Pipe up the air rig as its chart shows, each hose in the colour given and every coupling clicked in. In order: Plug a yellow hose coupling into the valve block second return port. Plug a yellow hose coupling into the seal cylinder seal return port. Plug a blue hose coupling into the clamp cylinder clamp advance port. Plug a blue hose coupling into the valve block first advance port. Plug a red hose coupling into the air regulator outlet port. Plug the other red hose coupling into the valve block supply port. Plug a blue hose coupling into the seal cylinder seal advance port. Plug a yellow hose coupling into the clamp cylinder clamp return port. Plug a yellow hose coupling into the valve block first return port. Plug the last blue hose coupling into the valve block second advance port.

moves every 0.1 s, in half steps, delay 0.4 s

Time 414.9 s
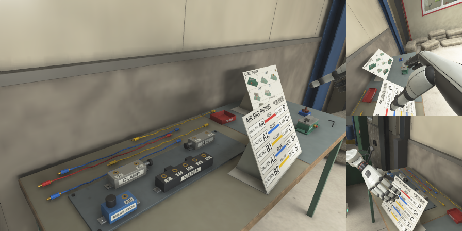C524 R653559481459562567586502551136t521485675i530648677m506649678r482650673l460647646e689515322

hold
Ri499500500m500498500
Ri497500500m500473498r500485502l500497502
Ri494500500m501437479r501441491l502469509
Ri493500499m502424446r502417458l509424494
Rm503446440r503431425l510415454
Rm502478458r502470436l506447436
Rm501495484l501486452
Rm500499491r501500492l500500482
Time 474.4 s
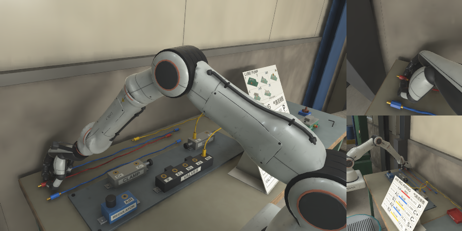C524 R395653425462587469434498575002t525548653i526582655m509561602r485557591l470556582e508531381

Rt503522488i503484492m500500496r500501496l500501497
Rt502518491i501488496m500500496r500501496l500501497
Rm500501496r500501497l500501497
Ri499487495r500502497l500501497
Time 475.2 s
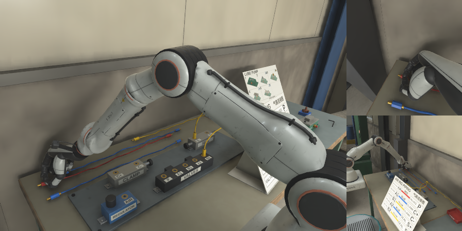C524 R394652425461586467434498575000t524558651i528573652m509562591r486558581l469559573e508531381

hold
Rm499495501
Rm500498501
hold
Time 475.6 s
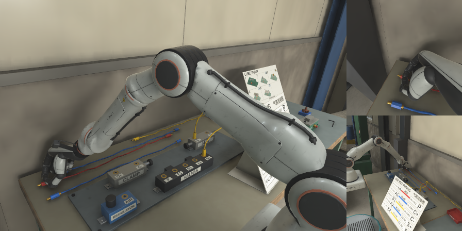C524 R394652425461586467434499575000t524557652i528572652m509564589r486561579l469560572e508531381

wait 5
R510496495500500500500t500493503i497512505m501504515r501497510l501497509
R517472494t500487503i496521505m501506512
R542454493t500481503i496524504m501504512
R573452492499496501500i498514501m500501503r500500503
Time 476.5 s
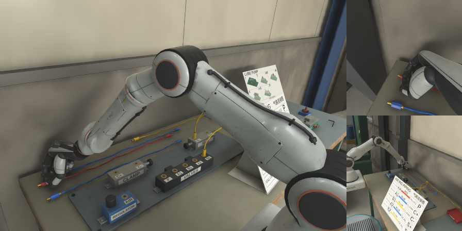C524 R394652425461586467434499575000t524557652i528572652m508557590r485561579l468560572e508531381

R597474489497496500500t500493500i500504500m500500502r499500503l500500502
R599496488496496496500t500499499l500500502
R580506487r500500503l501500502
R556506489497496497500i500499499
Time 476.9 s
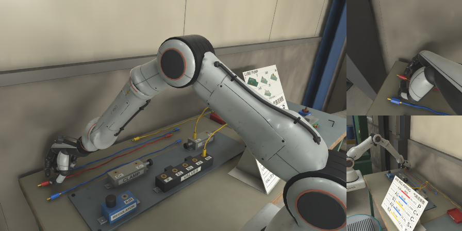C524 R400646424460586467434498575014t524542655i524594657m509562604r486558589l469557581e511525380

R532504495r500499502l501499501
hold
Ri500499500l500499501
hold
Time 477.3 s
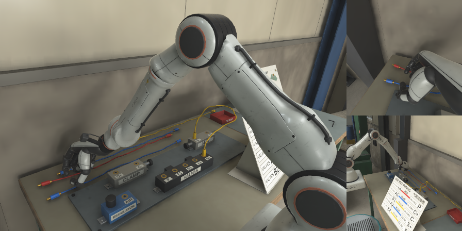C524 R418645422462586466433500574018t524539655i524595657m509562605r486558593l469557583e520515380

R504498498499500499500
hold
R494502492500498500500
R478508480500496500500l501500500
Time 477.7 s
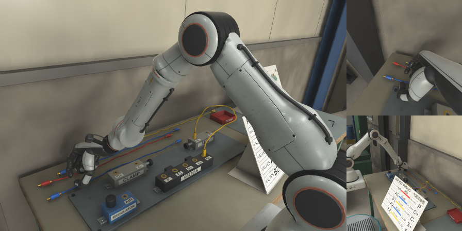C524 R421645422463586465432501573018t524539655i524594656m509562605r486557594l470555584e521513380

R465514467500496500500
R458516463501496501500
R463518466501494501500
R474518476
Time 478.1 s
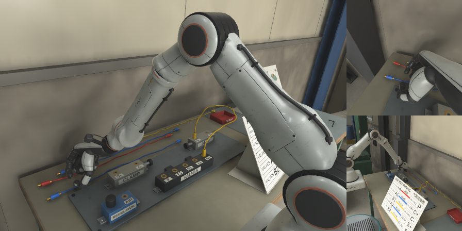C524 R419646419464586464431502572018t524539655i524594656m509562605r486557594l470555584e520514380

R485520484
R491518492500500503500
R496518496
R501518499
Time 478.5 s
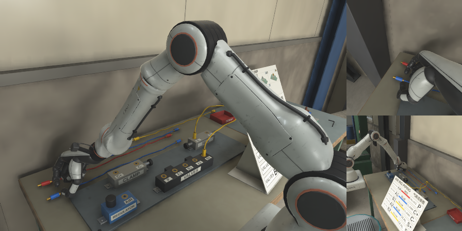C524 R411650413465586463428501570018t524539655i524594656m509562605r486557594l470555584e516518378

R503514500t501501500
hold
Rt500501500r500500499
Rt500503499i500497499m500500497r500501497l500501498
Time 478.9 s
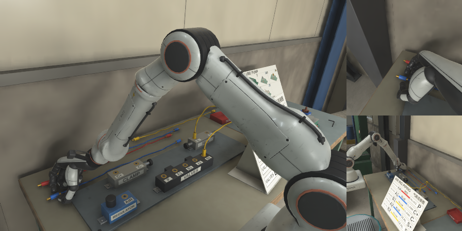C524 R409654411465586463428501570018t524539655i524594656m509562605r486557594l470555584e513521378

Rt499505499i500495499m500499495r500500496l501500496
Rt500510497i501490497r500500496l501500496
Rt501517494i503485494m500500495r500500496l501501496
Rt501520492i503482492m500500495r500500496l501501496
Rt501515494m500500496r500501496
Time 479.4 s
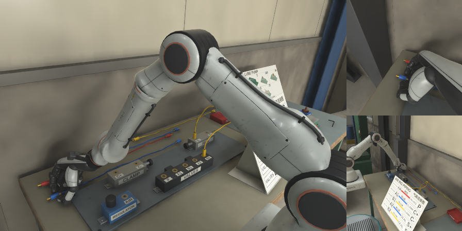C524 R409655411464586463428500570015t525541654i525592655m509562603r486557592l470556583e512522378

Rt501515495i503486495m500500496r500501496l500501497
Rt501516494i503484494m500500496r500501496l500501497
Rt501517493i503482492m500500496r500501496l500501497
Rt501519491i502481490m500501497r500501497l500501497
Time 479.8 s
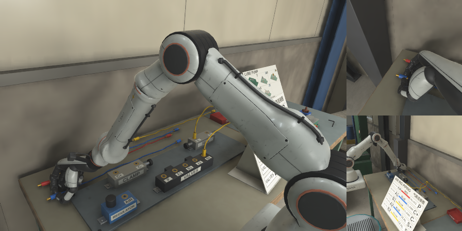C524 R409656411464586463428500570000t526552650i526582652m509561597r486557587l470557578e512523379

hold
Rt502520491i503481490m500502498r499502498l500501499
hold
hold
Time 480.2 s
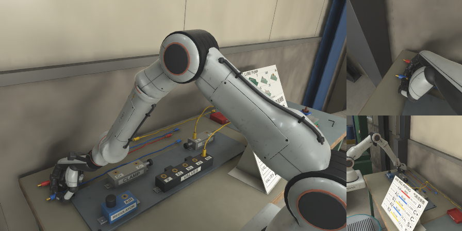C524 R409655411464586463428500570000t525553652i526581654m509561592r486558582l470558574e512522379

Rt503519490m499495500r500502499
hold
Rm499495501
hold
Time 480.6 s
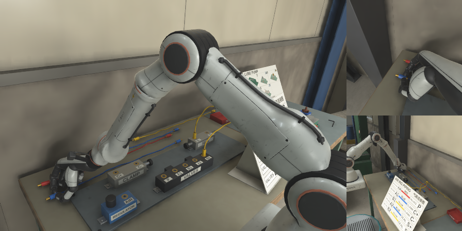C524 R409655411464586463428500570000t525553653i526581655m509564589r486560580l469559573e512522378

hold
hold
hold
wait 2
R503482497497498497500
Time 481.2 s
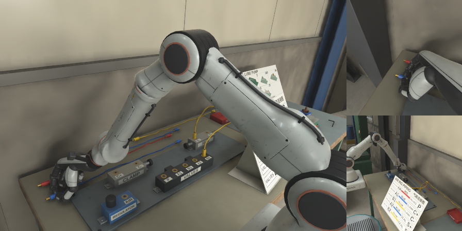C524 R409655411464586463428500570000t525553653i526581655m508557591r486561580l469559572e512522378

R501460499496494496500
R503444506497492497500
R512444511497492494500
R518452513500490492500
R522460515501488490500
R523462516500488489500
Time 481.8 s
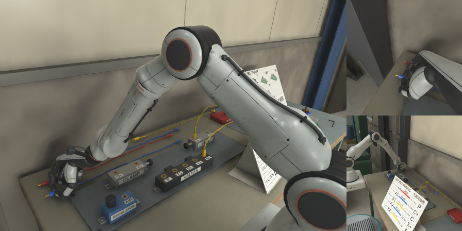C524 R409650411467586461427503568000t525553653i526581655m508557591r486561580l469559573e513520378

R525464517501488487500
R528466517502488486500
R529466516502488483500
R529466519503490479500
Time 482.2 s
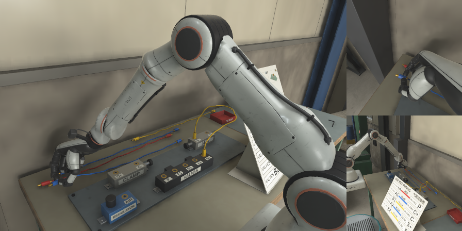C524 R413641414475587459422507562000t525553653i526581655m508557591r486561580l469559572e518515378

R532468519505490477500
R530466517506492476500
R530466517509494473500
R533466517513496468500
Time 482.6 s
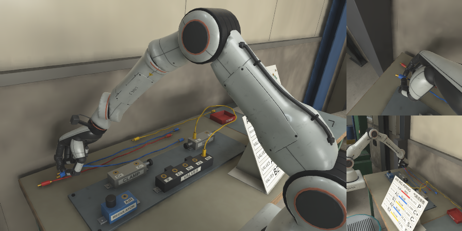C524 R419634417488590458419515556000t525553653i526581655m508557591r486561580l469559572e521512378

R533468514514498467500
R532466513516500465500
R532468513518502465500
R530470512521504465500
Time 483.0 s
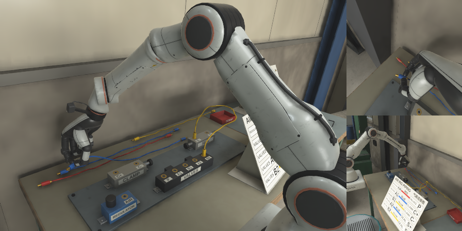C524 R426628422507593463420527554000t525553653i526581655m508557591r486561580l469559572e522510376

R529472510521504465500
R527476509523506467500
R529478507526508466500
R527480506526508469500
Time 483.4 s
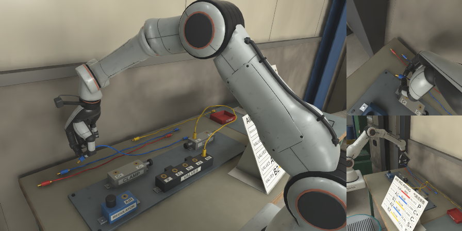C524 R434621426528592474429538560000t525553653i526581655m508557591r486561580l469559572e521508373

R526480505527508471500
R526482505529508472500
R526484502529510472500
R524488503530510473500
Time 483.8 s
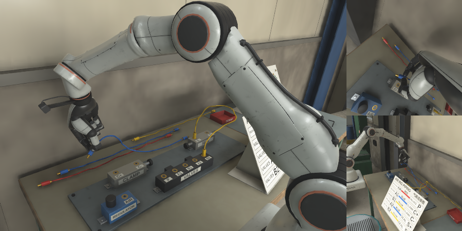C524 R442616429549586489445541572000t525553653i526581655m508557591r486561580l469559573e517510368

R526490505530510473500
R526492502532510475500
R526496502532510478500
R524500500532510478500
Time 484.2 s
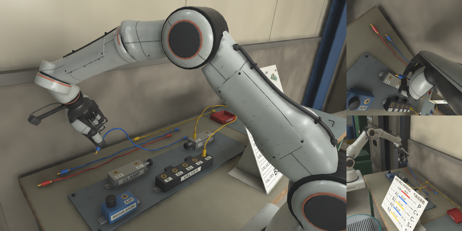C524 R447612431562578499457535583000t525553653i526581655m508557591r486561580l469559572e513511365

R524504503532510478500
R523516502533508479500
R521530501532508480500
R513542498521506484500
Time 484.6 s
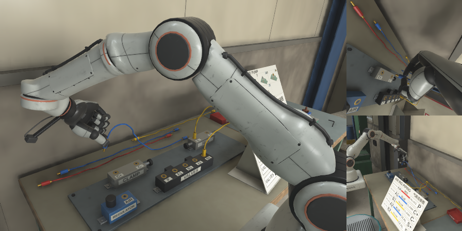C524 R452610432574567511468520593000t525553653i526581655m508557591r486561580l469559573e508516362

R507546498510504490500
R504530498
R504512498500500497500
hold
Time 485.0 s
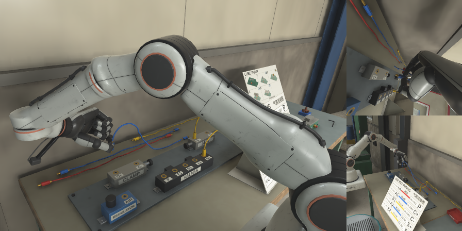C524 R457614434582553519476502597000t525553653i526581655m508557591r486561580l469559573e502524360

hold
hold
hold
hold
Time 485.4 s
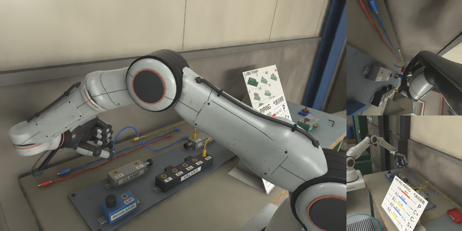C524 R457619433584550519477501597000t525553653i526581655m508557591r486561580l469559573e498531361

R504496501
hold
hold
hold
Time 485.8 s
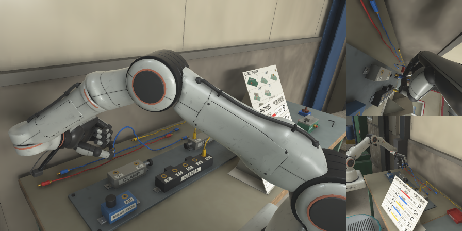C524 R457619433585550519477501597000t525553653i526581655m508557591r486561580l469559573e498531361

R504516498505500494500
R507536495508500488500
R508550494509502484500
R507548495511502483500
R507540498509500487500
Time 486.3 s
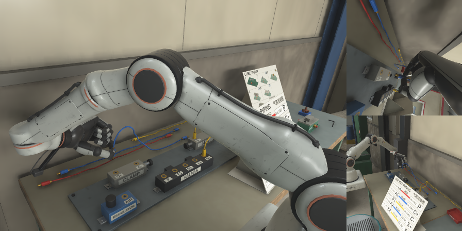C524 R457619434585550519477501597000t525553653i526581655m508557591r486561580l469559573e498531361

R506526500
R506516500501500499500
R504516498
R503514500
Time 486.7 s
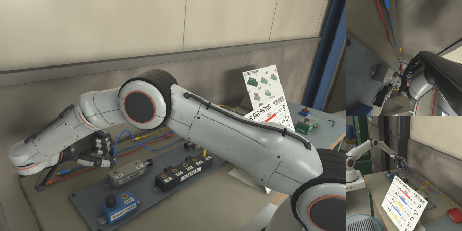C524 R458628433589540521478496598000t525553653i526581655m508557591r486561580l469559573e493542361

R503514500
R503508500500500500500
hold
hold
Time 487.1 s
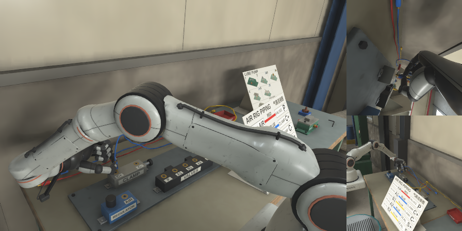C524 R459633433590536522478495597000t525553653i526581655m508557591r486561580l469559573e492548361

hold
hold
R506496500
R506488500
